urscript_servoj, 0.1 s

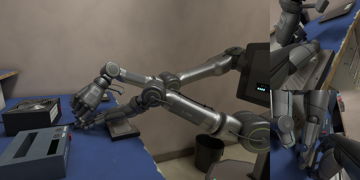R joints 67 16 44 42 -65 -80, 957 -195 765, 56 -17 -81, 29 96 1, 33, tips 15 21 148, 17 90 149, 7 54 74, -12 51 66, -26 50 60. L joints 62 -12 57 11 -69 -7, 817 -140 718, 10 -12 -99, -81 57 -15, 52, tips 69 -109 82, 40 -174 111, 10 -183 121, -25 -173 116, -58 -146 99. Torso joints 483. Camera 920 376 1049, -31 -91 -27, -95 32 2
servoj([1.1608, 0.2857, 0.7621, 0.7266, -1.1306, -1.3915]) # right
rq_move(182) # right
set_thumb([0.015, 0.021, 0.148]) # right
set_index([0.017, 0.090, 0.149]) # right
set_middle([0.007, 0.054, 0.074]) # right
set_ring([-0.012, 0.051, 0.066]) # right
set_little([-0.026, 0.050, 0.060]) # right
servoj([1.0849, -0.2161, 0.9911, 0.1852, -1.2080, -0.1248]) # left
rq_move(139) # left
set_thumb([0.069, -0.109, 0.082]) # left
set_index([0.040, -0.174, 0.111]) # left
set_middle([0.010, -0.183, 0.121]) # left
set_ring([-0.025, -0.173, 0.116]) # left
set_little([-0.058, -0.146, 0.099]) # left
set_torso([0.483])

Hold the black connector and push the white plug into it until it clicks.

servoj([1.1570, 0.2819, 0.7667, 0.7199, -1.1376, -1.3821]) # right
rq_move(216) # right
set_thumb([0.026, 0.060, 0.136]) # right
set_index([0.023, 0.052, 0.138]) # right
set_middle([0.007, 0.053, 0.075]) # right
set_ring([-0.013, 0.051, 0.066]) # right
set_little([-0.025, 0.049, 0.061]) # right
servoj([1.1297, -0.2050, 0.9125, 0.2066, -1.2031, -0.1139]) # left
rq_move(137) # left
set_thumb([0.065, -0.109, 0.081]) # left
set_middle([0.007, -0.187, 0.116]) # left
set_ring([-0.028, -0.176, 0.111]) # left
set_little([-0.059, -0.147, 0.098]) # left
